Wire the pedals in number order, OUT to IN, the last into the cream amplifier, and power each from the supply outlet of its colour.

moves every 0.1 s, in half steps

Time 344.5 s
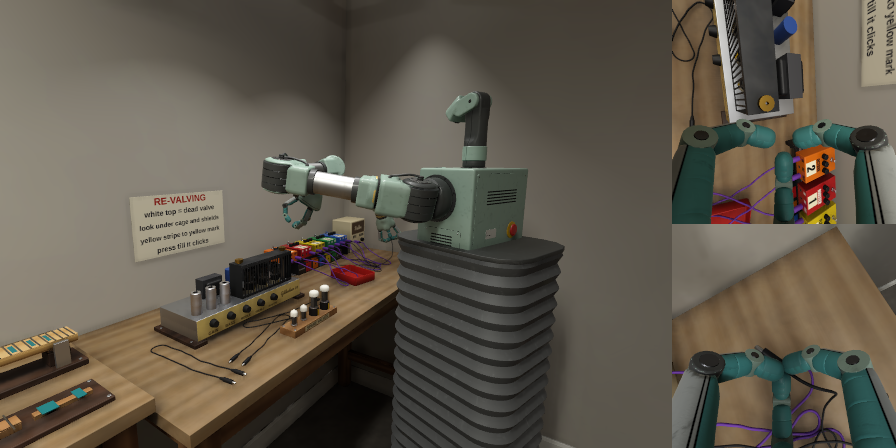C510 R565590671535584542510541409002t500491627i509502632m491502632e609516630 L462553557442582502418442504019t500518632i516491632m485491632e464507493

R431498484508452484500
R431498484508452484500
R431498484509452486500
R431498484509452486500
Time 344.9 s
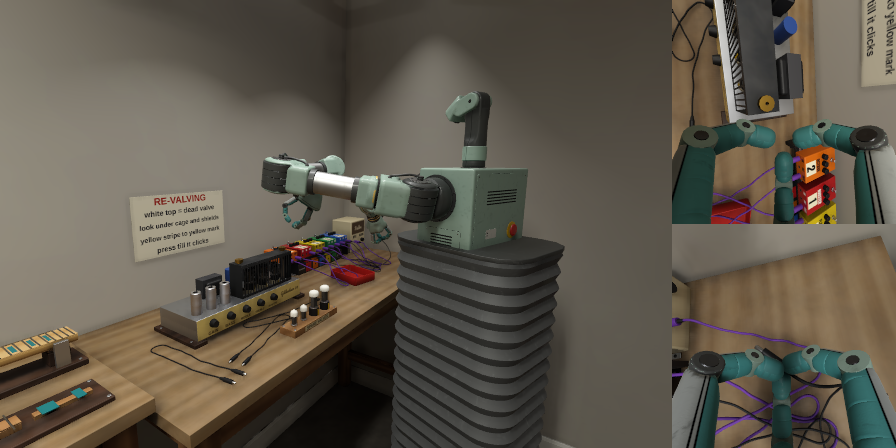C510 R553590669530578554538543418002t500491627i509502632m491502632e601519627 L462553557442582502418442504019t500518632i516491632m485491632e464507493

R432500483512454486500
R432500483512452486500
R434498485513452488500e460512480
R434498485514452489500
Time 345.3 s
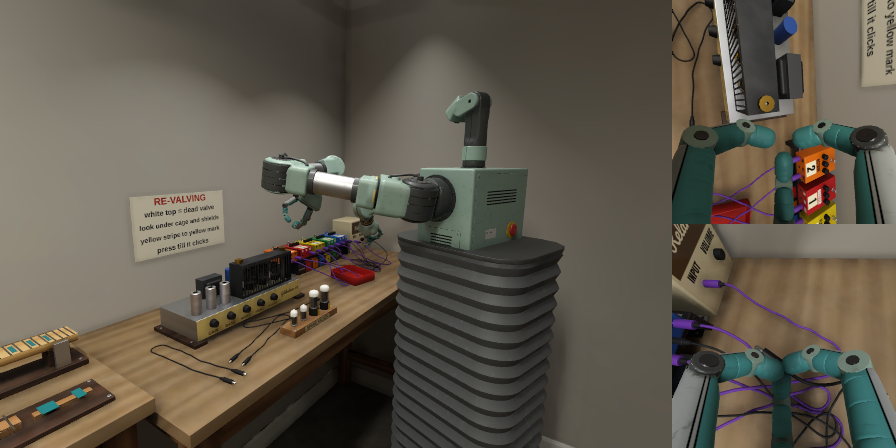C510 R542591667520573566561543434002t500491627i509502632m491502632e596521624 L462553557442582502418442504019t500518632i516491632m485491632e464507493

R434498485516452491500
R434498485516452491500
R434498485517452492500
R434498485517452492500
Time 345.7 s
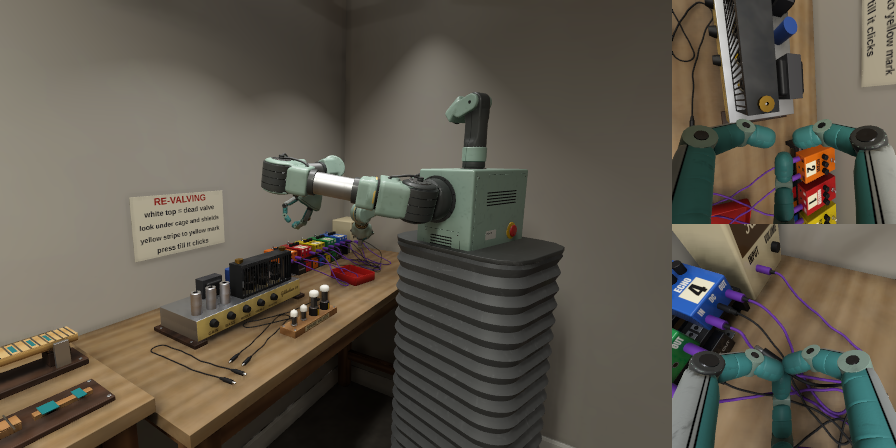C510 R530591665505566575579544457002t500491627i509502632m491502632e591522622 L462553557442582502418442504019t500518632i516491632m485491632e464507493

R435500486516454495500
R436504488515456496500
R440508493516460498500
R444516499513468498500
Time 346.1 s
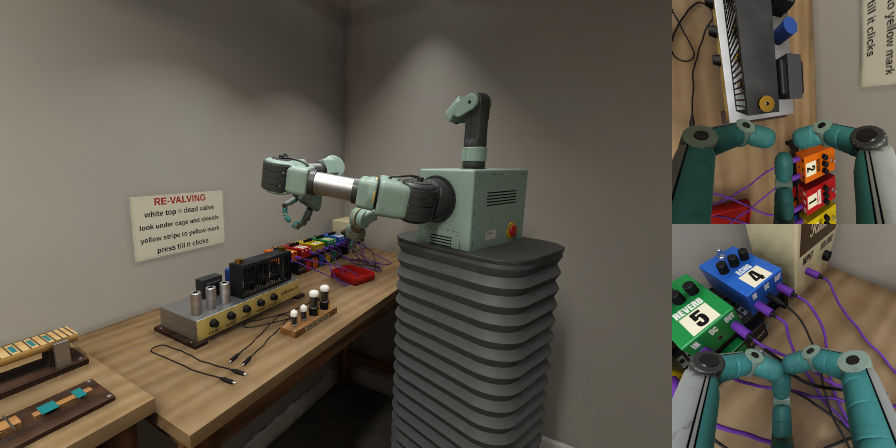C510 R518591664487559580588544482002t500491627i509502632m491502632e589525620 L462553557442582502418442504019t500518632i516491632m485491632e464507493

R452526506510474500500
R458534511
R468534514503490500500
R477528512
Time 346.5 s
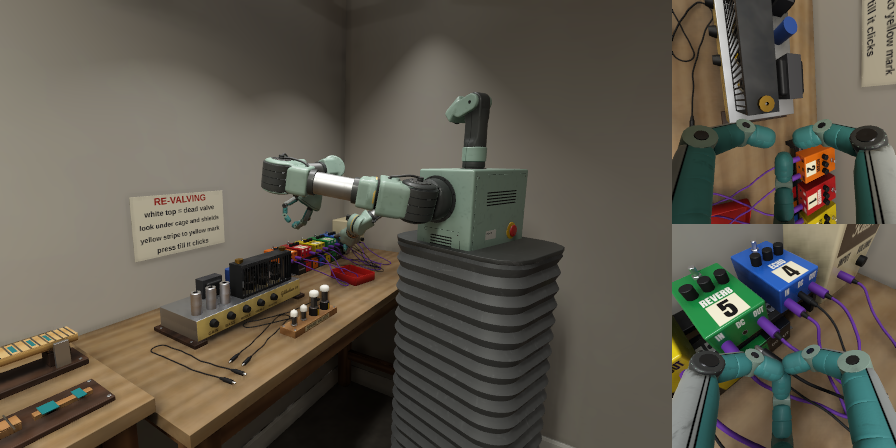C510 R510596665478555580589544493002t500491627i509502632m491502632e586531617 L462553557442582502418442504019t500518632i516491632m485491632e464507493

R484520509
hold
hold
hold
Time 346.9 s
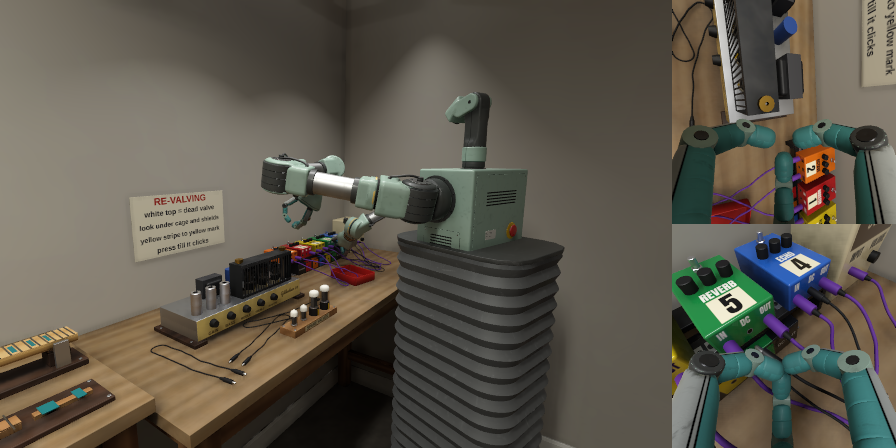C510 R507599666478555580590544494002t500491627i509502632m491502632e584533615 L462553557442582502418442504019t500518632i516491632m485491632e464507493

R504498499
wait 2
Rt500505499i483494487m517493487
hold
L504496499
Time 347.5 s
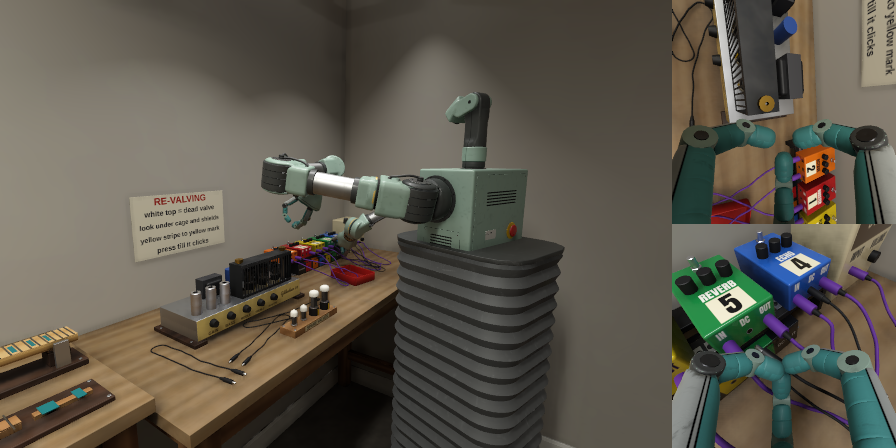C510 R507599667478555580589544494002t500491627i509502633m492502633e584534615 L462553557442582502418442504019t500518632i516491632m485491632e464507493

R507496500i482493486m518493486 L506496501
Rt500505498
hold
hold
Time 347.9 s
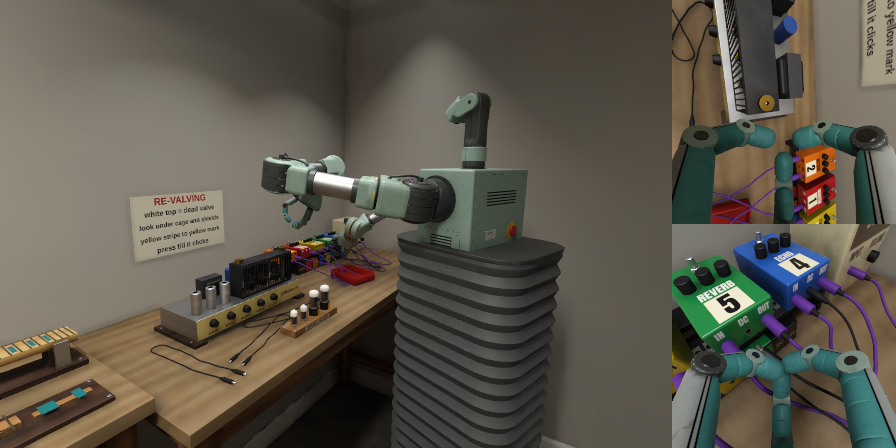C510 R508599667478555580589544494001t500492628i509502633m492502633e584533616 L462553557442582502418442504019t500518632i516491632m485491632e464507494

hold
R498498501501500502500
R496500505
R492502509502502503500
R491502512502504503500t500506498m518492485
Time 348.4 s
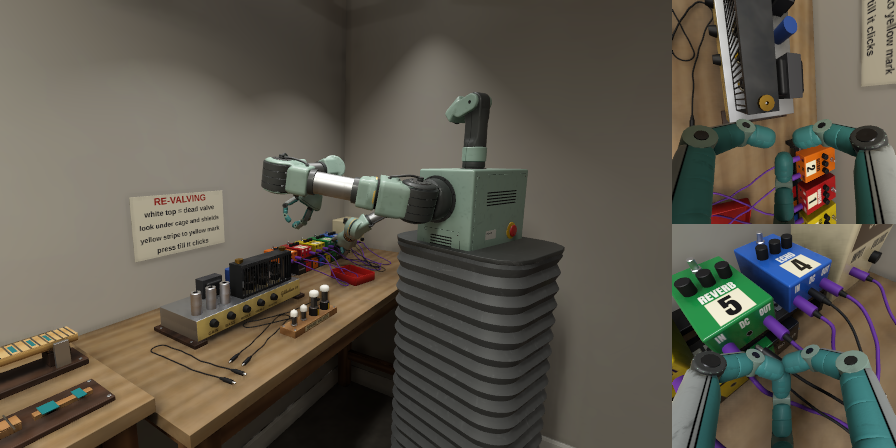C510 R507600668477555581589545495001t500492628i509502633m492502633e583534615 L462553557442582502418442504019t500518632i516491632m485491632e464507494

R491502512
R493502510m519492485
R498500507501502502500t500506497i481492484m519492484
hold
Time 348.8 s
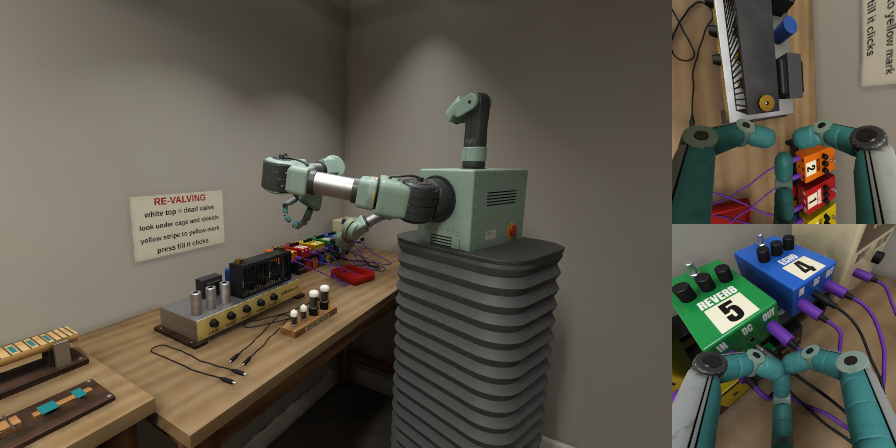C510 R505600669478554581589546493001t500492628i509502634m492502634e581537613 L462553557442582502418442504019t500518632i516491632m485491632e464507494

hold
hold
R497498502
R490498507500498500500
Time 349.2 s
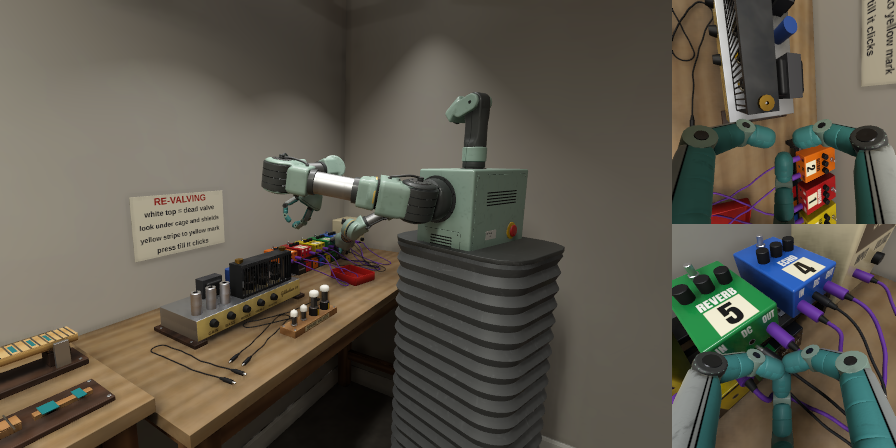C510 R505601670478553582588546493001t500492628i509502634m492502634e581537612 L463553557442582502418442504019t500518632i516491632m485491632e464507494

R486496508
R489496508
R494496505
hold
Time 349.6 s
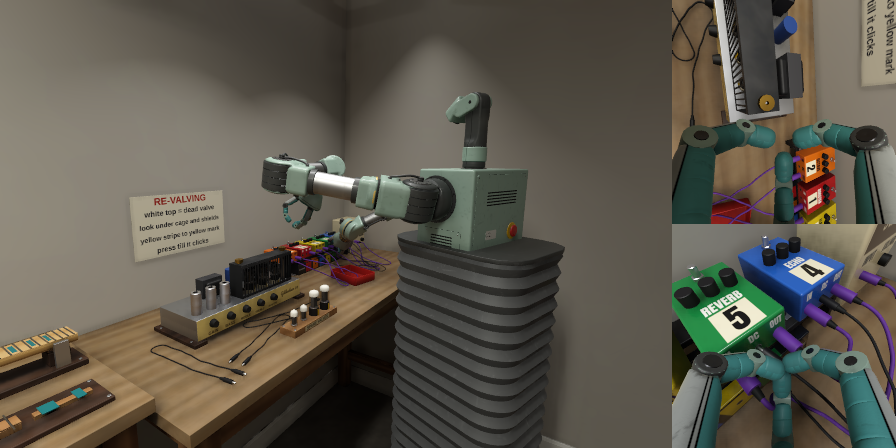C510 R503601671478554581589546494001t500492628i509502634m492503634e579538610 L463553557442582502418442504019t500518632i516491632m485491632e464507494

Rt500506497m519491484
hold
hold
R495488494t500509494i477490479m523489478
R490482490t500510493i476489477m524488477
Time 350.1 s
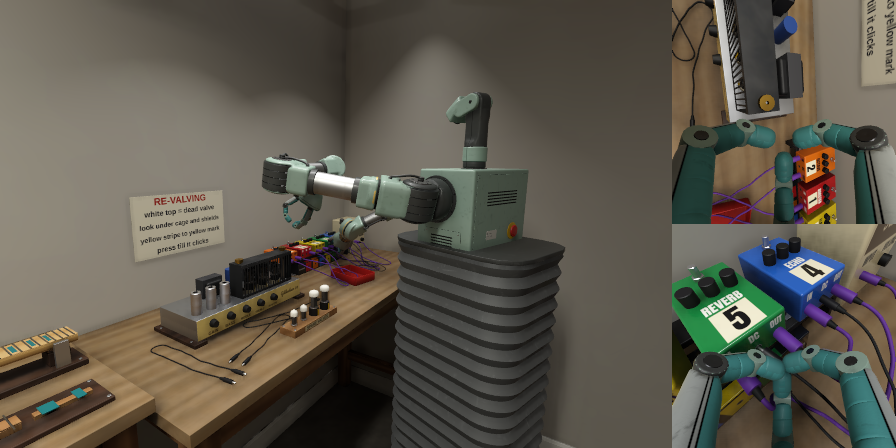C510 R503601671478554581589546494001t500493629i509502634m492503634e579538610 L463553557442582502418442504019t500518632i516491632m485491632e464507494

R487480492
R483482498t500510493
R481484502i475488477
R480486503m525487476
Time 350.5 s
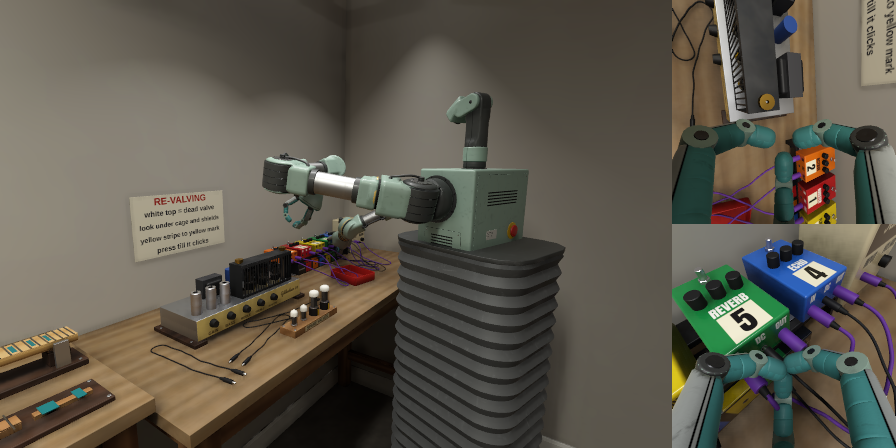C510 R502599670479554581589546493000t500494629i509504634m492504634e577538609 L463553557442582502418442504019t500518632i516491632m485491632e464507494

R481486504
Rt500510493i475487476
hold
hold
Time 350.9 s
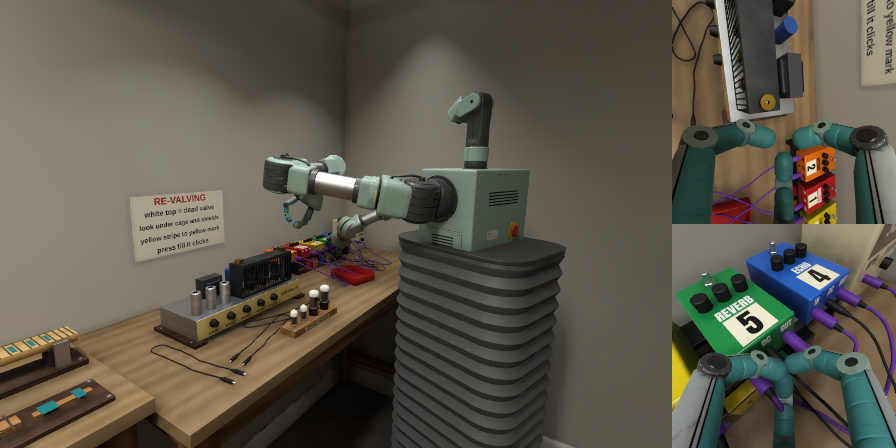C510 R500599670479554581589546493000t500495629i509505634m492505634e576539607 L463553557442582502418442504019t500518632i516491632m485491632e464507494

R489492506
hold
hold
hold
R492494503
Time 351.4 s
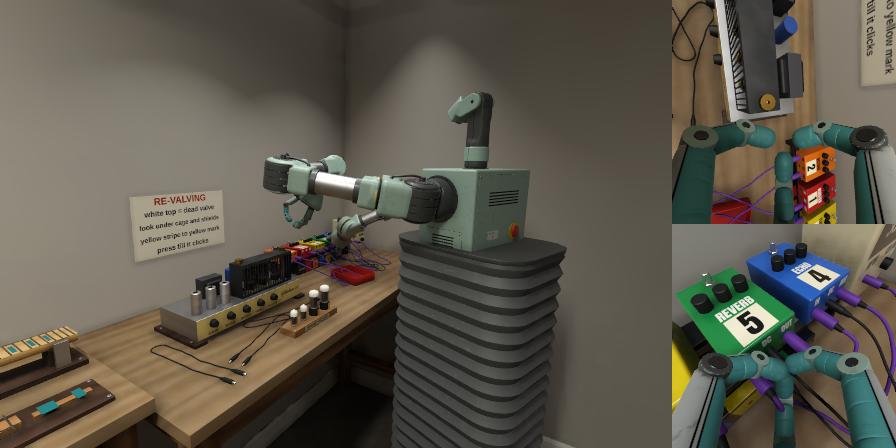C510 R500599670479554581589546493000t500496629i509505634m492505634e576539607 L463553557442582502418442504019t500518632i516491632m485491632e464508494

R497494502m526485476
R502496499
R505496496t500509492
R506496495m526485475
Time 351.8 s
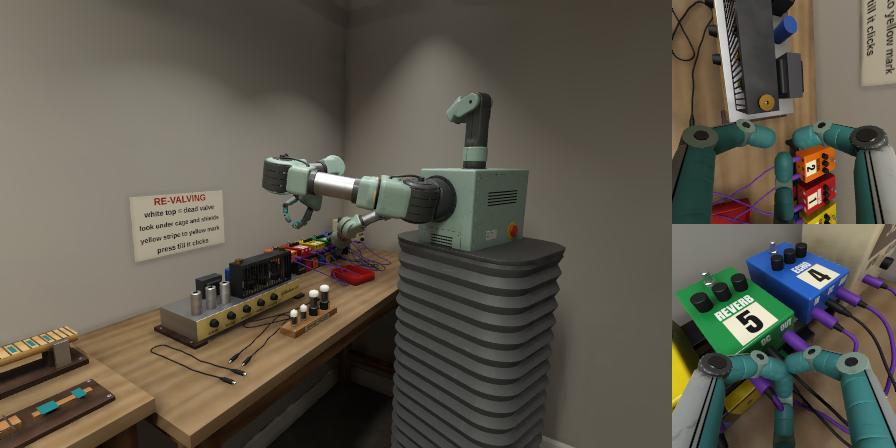C510 R501599670478554582589546494000t500495629i509504635m492504635e577538608 L462553557442582502418442504019t500518632i516491632m485491632e464508494

R508494494i474486475
hold
R506494495
Rt500511491
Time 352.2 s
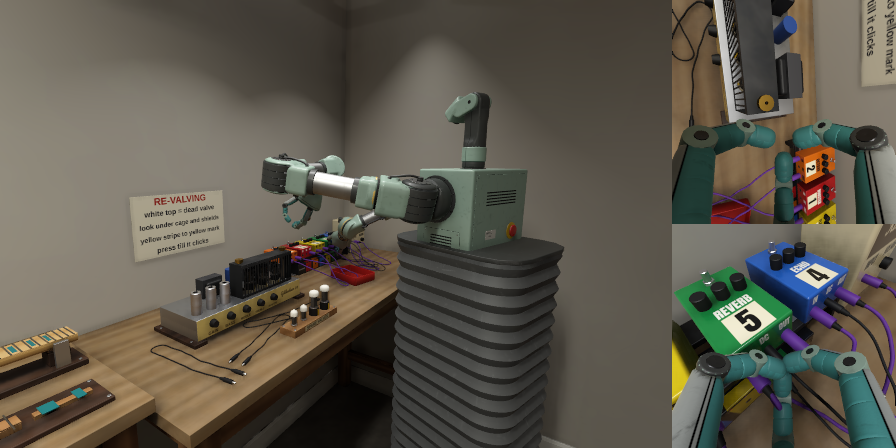C510 R501599670478553582589546494000t500494630i509502635m492503635e578537610 L462553557442582502418442504019t500518632i516491632m485491632e464507494

hold
hold
R505496496t500510492i477489477m523488477 L511498494499504498500
Rt500503497i487495488m513494488 L517500490499510496500
Rt500494501i500503495m499502495 L527504482498518491500
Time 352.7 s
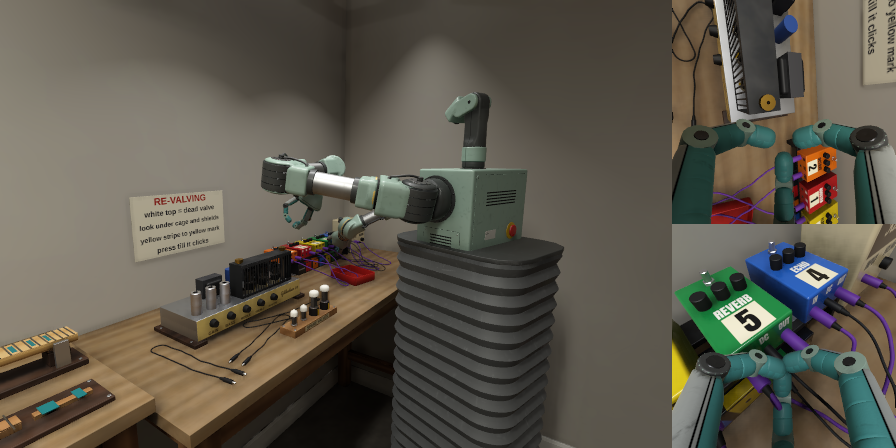C510 R501599670478553582589546494000t500493630i509502635m492503635e578537610 L463553557443582503418443506019t500518632i516491632m485491632e464507493

R509496496t500491503i505506498m494505498 L536510478498526487500
R512496493i506506498m493506498 L544518472495534484500
R516496491t500496502i505505500m494505500 L548528471493540480500
R514496492t500496500i504503500m493505500 L545542474492542479500
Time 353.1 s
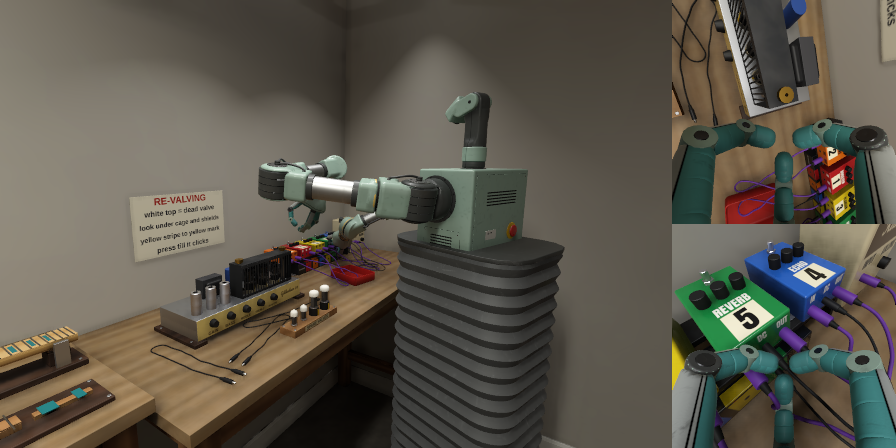C510 R502599669478553582589546494015t500485633i514508632m486508632e579537611 L469556553451587510416450521019t500518632i516491632m485491632e462512487

R515494494 L540556477492544479500e491578462
R516488491m498501501 L534570479490544480500e495590464
R519478488m501499501 L533578480487546480500e498590464
R525466484 L533584480487546480500
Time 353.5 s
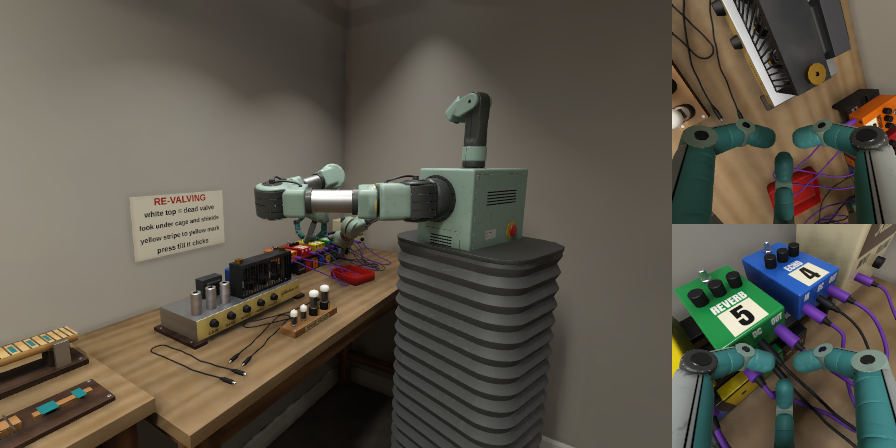C510 R504598668478553582589546494022t500482632i516509632m483511633e581535613 L475567550466593516419462544019t500518632i516491632m485491632e461525481

R533456480m502498500e524458525 L533584480486546481500
R542448476e530452530 L533586480485544484500
R548446471e534444529 L531584482484544485500
R552450469e536452528 L531584484484542485500
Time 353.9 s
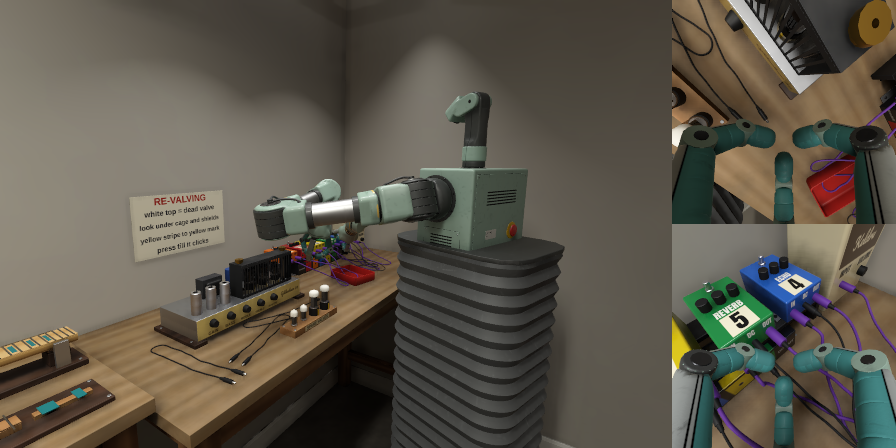C510 R510590665477553582588546494020t500482632i516509632m484509633e586527618 L481582547479597515430475566019t500518632i516491632m485491632e463536476

R550458467 L529580486485538486500
R544474472 L525576486487532490500
R538484477 L518564491491524494500
L511548494493516498500
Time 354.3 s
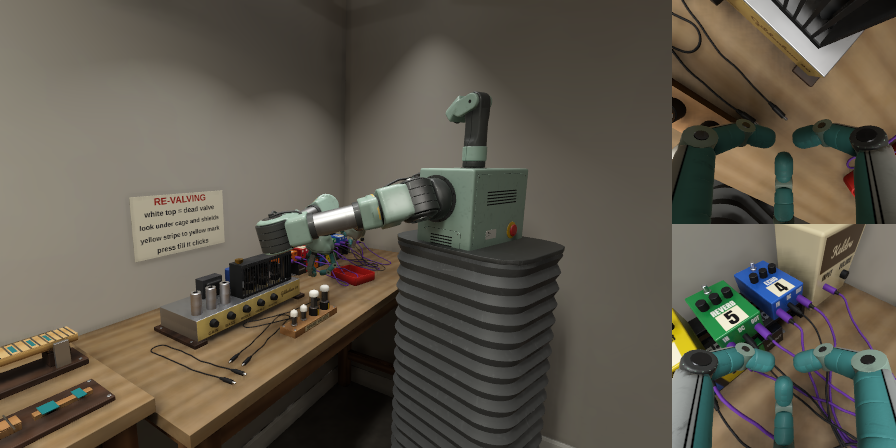C510 R517585660477553581588546494020t500482632i516509632m485509633e592521622 L485595545488599510443485580019t500518632i516491632m485491632e464545475

R515494494 L508532497
L506518498
L504506499
L502500499500500500500
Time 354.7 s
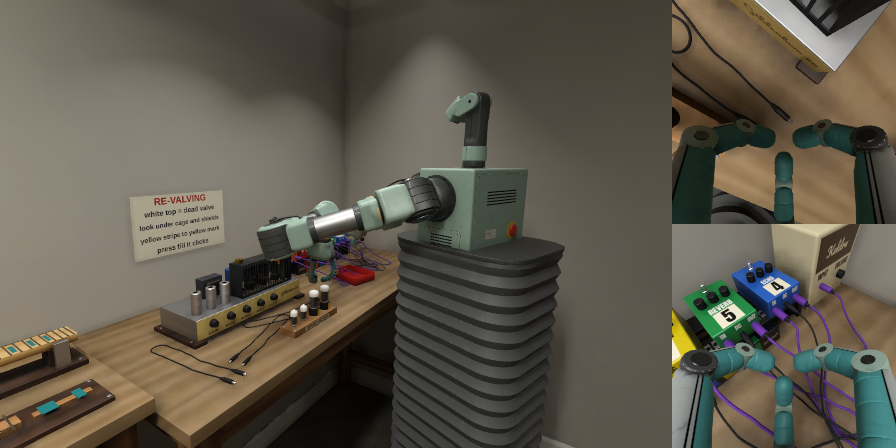C510 R518585659478553582589546494020t500482632i516509632m485509633e593520622 L485600544489599509446487583019t500518632i516491632m485491632e465548475

hold
hold
hold
L503510500500502500500
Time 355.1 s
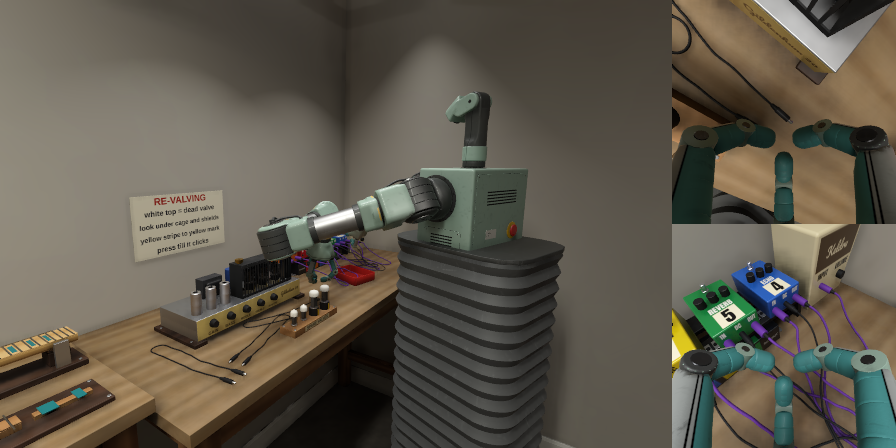C510 R518585659478553582589546494020t500482632i516509632m485509633e593520622 L485600544489599509446487583019t500518632i516491632m485491632e465548474

L501526502
L500550503500504500500
L498566504500506500500
L500570503500506500500
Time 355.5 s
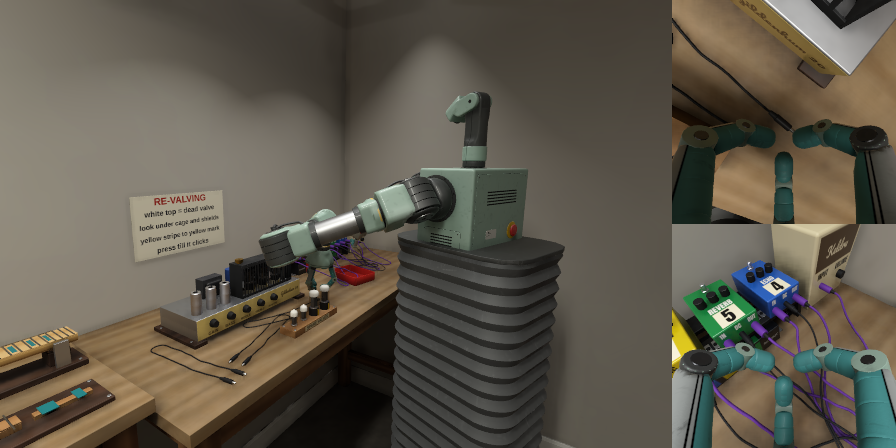C510 R518585659478553582589546494020t500482632i516509632m485509633e593520622 L484608545490599509448487584019t500518632i516491632m485491632e467552474

L500564503
L501550502
L503538500
L503524500
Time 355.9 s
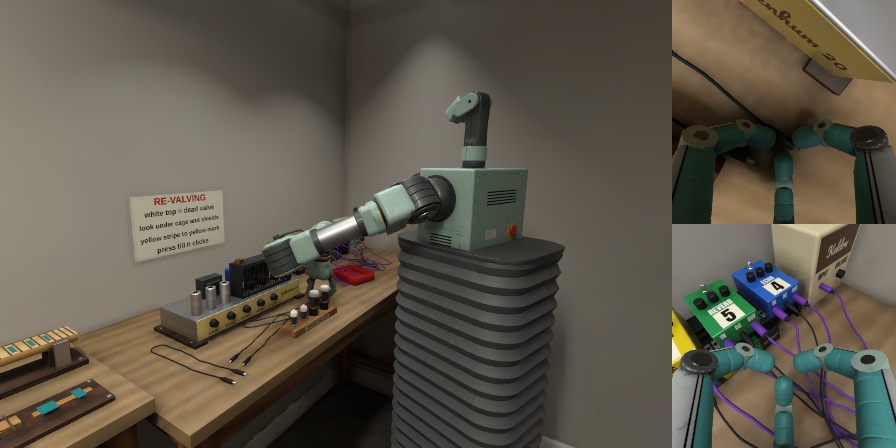C510 R518585659478553582589546494020t500482632i516509632m485509633e593520622 L484617545490599509449487585019t500518632i515492632m485491632e469558473

L502514499
hold
R502498499 Li501498503
Lt500495500i498499503m504502500
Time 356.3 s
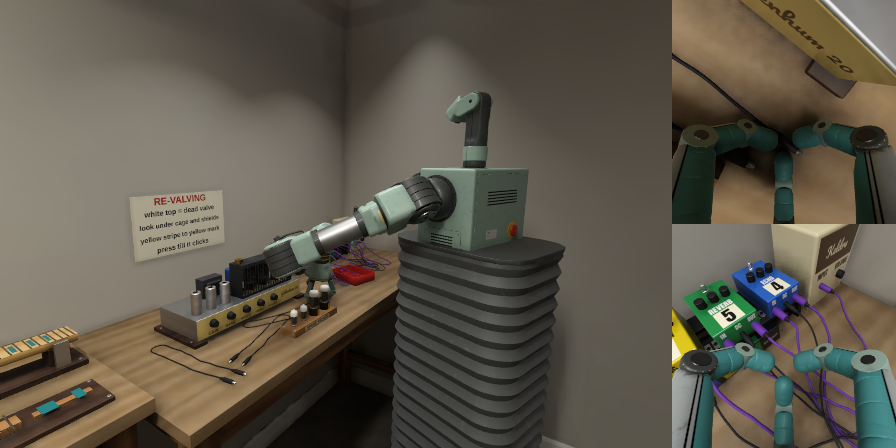C510 R518585659478553582589546494020t500482632i516509632m485509633e593520622 L484618545489599509448487585018t500518632i514493629m485491632e469559473

L506504501
Lt500495500m504502500
Lt500496500i499500504m504503500
Lt500501500i503498504m504503500
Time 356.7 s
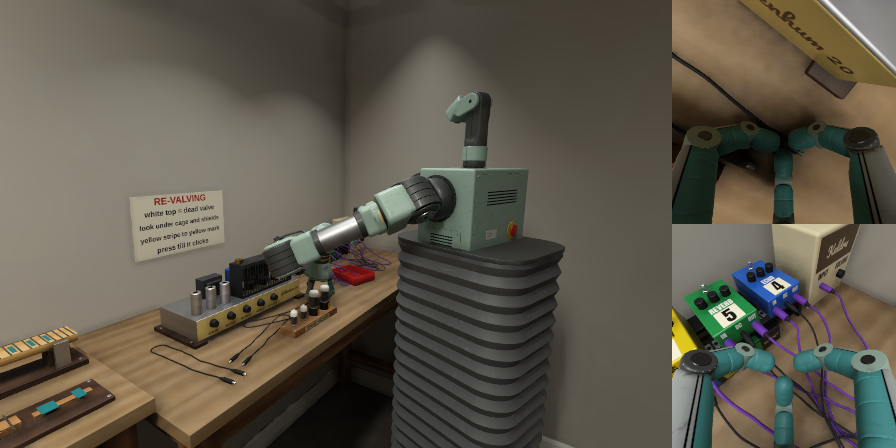C510 R518585659478553582589546494020t500482632i516509632m485509633e593520622 L484618545489599509448487585010t500513634i512494629m489493633e469559473

Lt500498498i501499502m502502498
Lt500495496i497501500m505504495
Lt500491494i493502497m508506492
Li492503497m509506492
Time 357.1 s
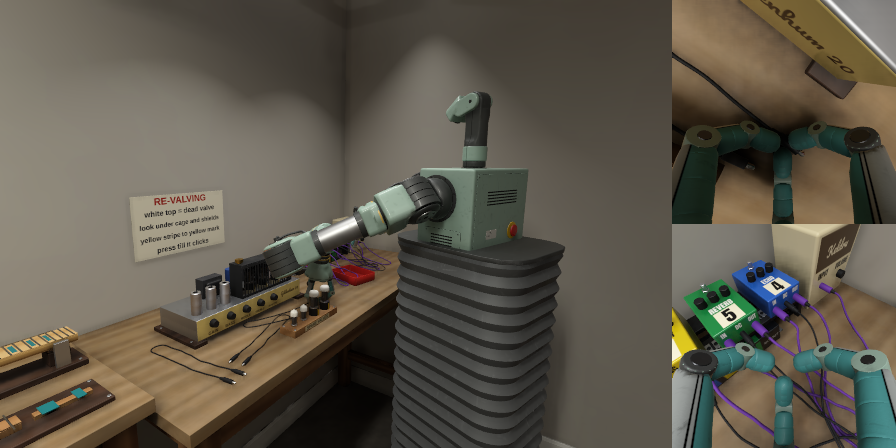C510 R518585659478553582589546494020t500482632i516509632m485509633e593520622 L484618545489599509448487585010t500514633i512494628m491493632e469559473

Li493503498
L510500507i494502499m507507494
L515500516500498500500m505508495
L525500534500496500500
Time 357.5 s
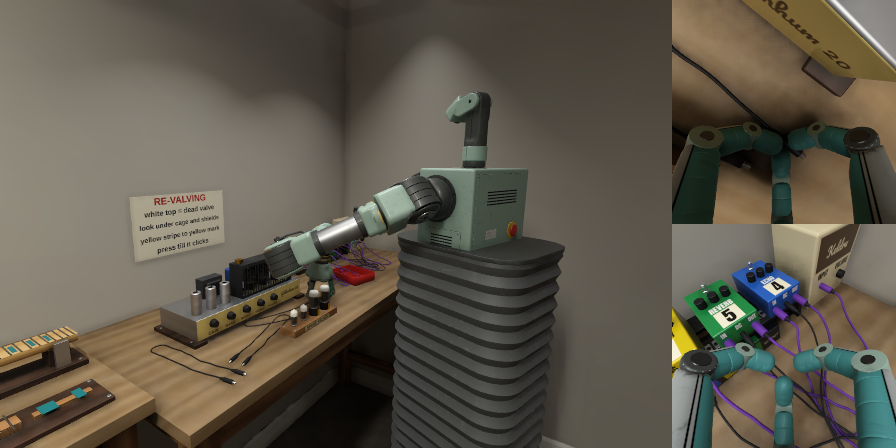C510 R518585659478553582589546494020t500482632i516509632m485509633e593520622 L485618546489599509448487584007t500513633i510495627m493492631e469559474

L536500551500492500500
L544500562500490500500
L548500571500488500500
L550500573500488500500t500491494m504509495
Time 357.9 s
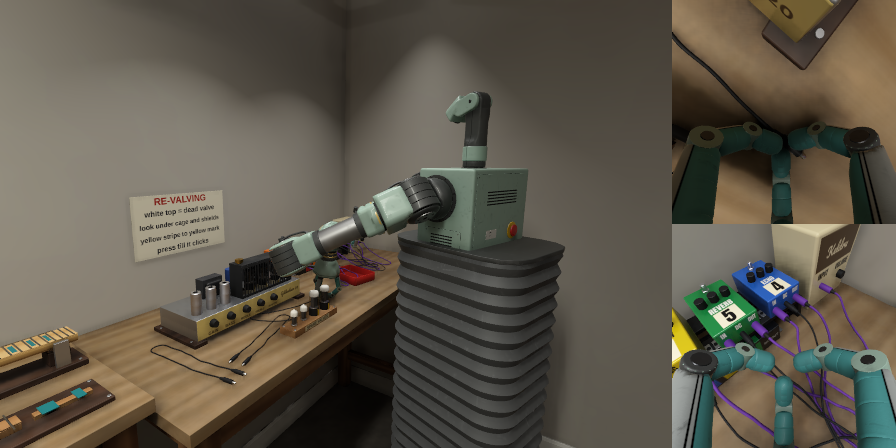C510 R518585659478553582589546494020t500482632i516509632m485509633e593520622 L491618556489599509443486581007t500513633i510495627m493492631e470561484

L551500574500488500500e524520592
L552500573500488500500
L552498573500488500500
L548498567500488500500t500491493i496501500m504510495
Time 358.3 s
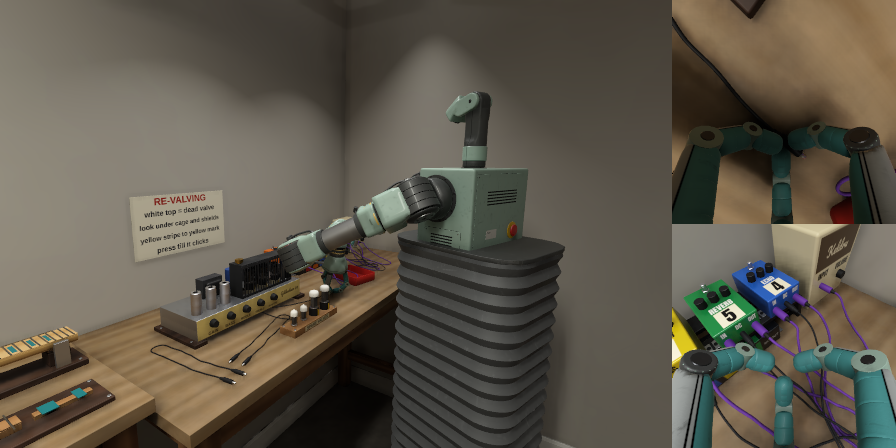C510 R518585659478553582589546494020t500482632i516509632m485509633e593520622 L498618568488599508438486577007t500513633i510495627m492493631e474563499

L539498556500490500500
L529500538
Lm503511494
hold
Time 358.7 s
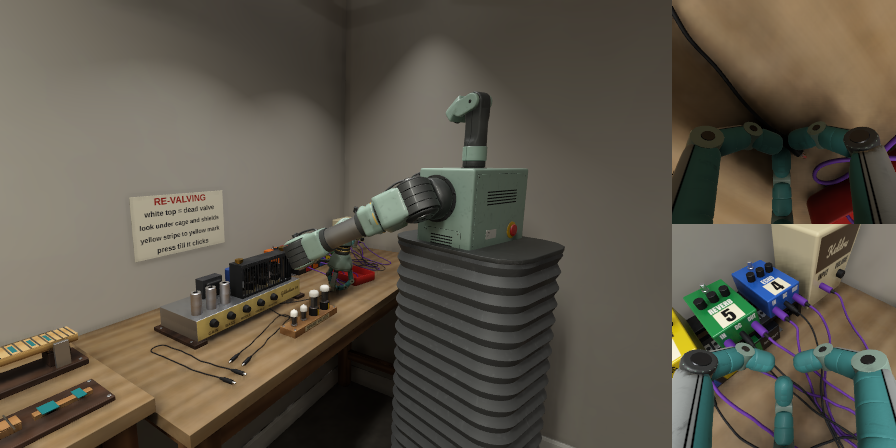C510 R518585659478553582589546494020t500482632i516509632m485509633e593520622 L502618574488599507435486575007t500513633i510496628m492493631e477564507

hold
hold
Lt500495496i498500500m502504497
Lt500499500i499500500m501500500
Lt500502500i501499500m499499500
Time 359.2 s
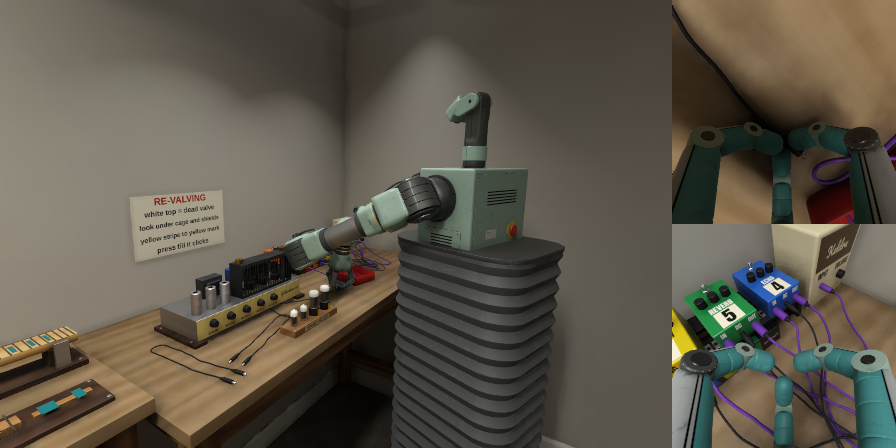C510 R518585659478553582589546494020t500482632i516509632m485509633e593520622 L502618574488599507435486575007t500514633i510496627m492493631e477564508

Lt500503500i503499500m497499500
Lt500505500i504498501m496498500
Lt500506500i506496503m493497501
L502496499500498500500i509494505m493498501
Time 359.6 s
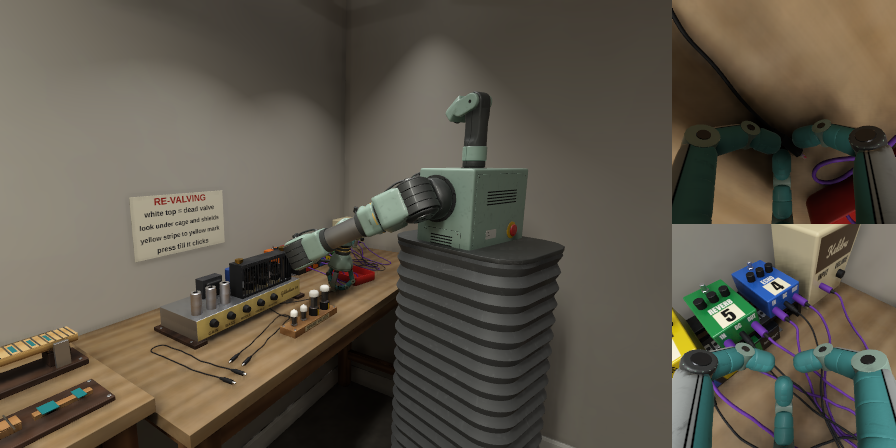C510 R518585659478553582589546494020t500482632i516509632m485509633e593520622 L502618574488599507435487575015t500518633i513494627m489491631e477564508

Lt500502500i510492507
L502498499i509492507m496499501
Li506495504
L502494499i499501501m498500501
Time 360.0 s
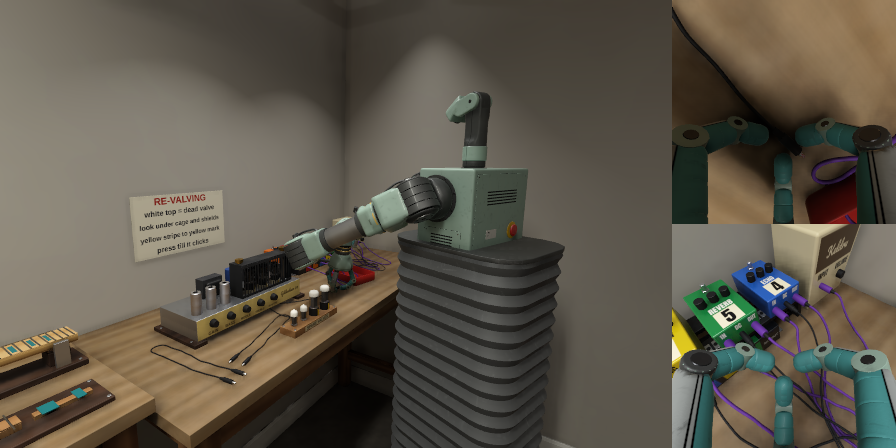C510 R518585659478553582589546494020t500482632i516509632m485509633e593520622 L502618574488599507435487575027t500521633i521487633m484490632e477564508

L502486499i498501501m498500501
L502480499t500497500i496503500m501501501
L502474499t500499499i497502499m500501500
L503466498t500495497i493504495m507504496
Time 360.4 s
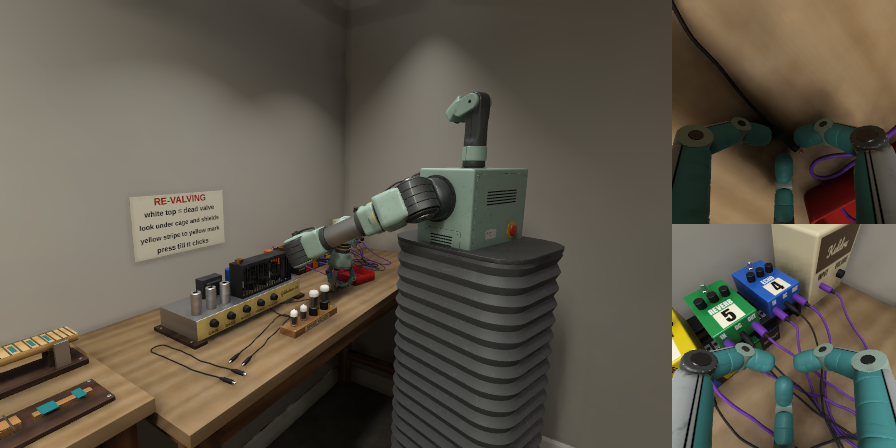C510 R518585659478553582589546494020t500482632i516509632m485509633e593520622 L502616574488599507435487575023t500519633i518489633m483490633e476562508

L503452498t500499500i497502500m501501500
L502434493500496500500t500496497i493504496m507503496
L501414484497492500500t500492495i489506493m511506493
L499404468497486500500t500501501i501499501m498499501
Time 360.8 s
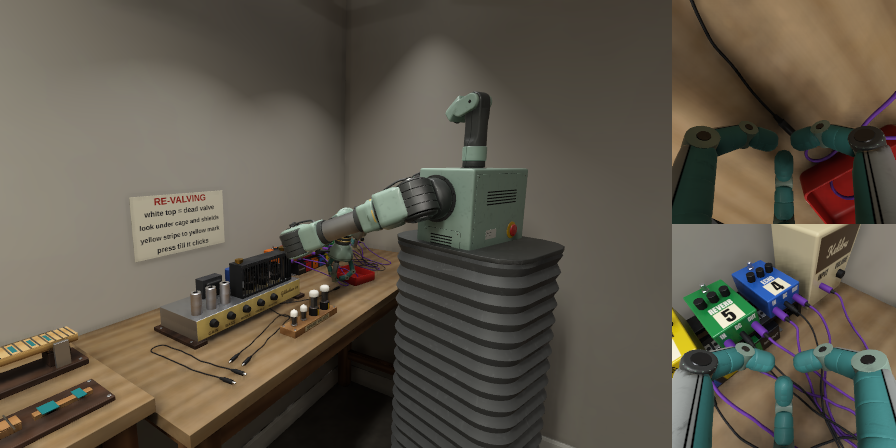C510 R518585659478553582589546494020t500482632i516509632m485509633e593520622 L502607573488599507434487573009t500514630i511494629m490494629e473555509

L496402448496482501500e467414490
L494416425494476502500e466424468
L490438403493472500500e465436444
L488466391493472500500
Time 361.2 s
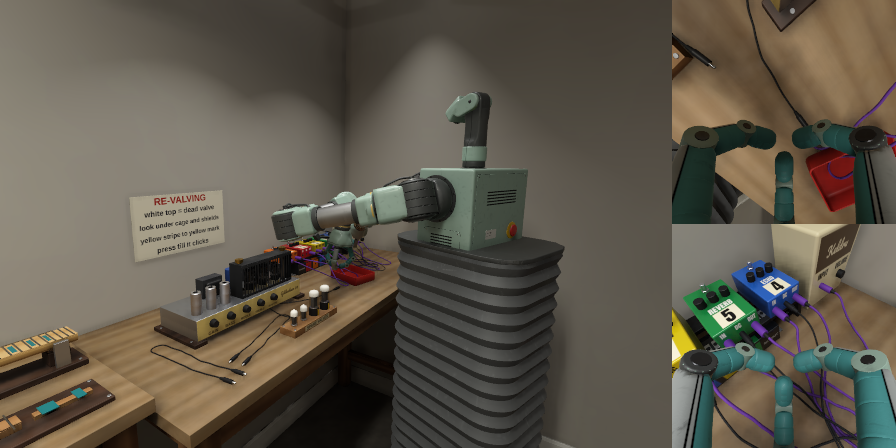C510 R518585659478553582589546494020t500482632i516509632m485509633e593520622 L501593563487599503425488565018t500517632i515491632m485492632e467541505

L488496391493474500500
L492520406493476500500
L494536429494482499500
L497538452496486501500
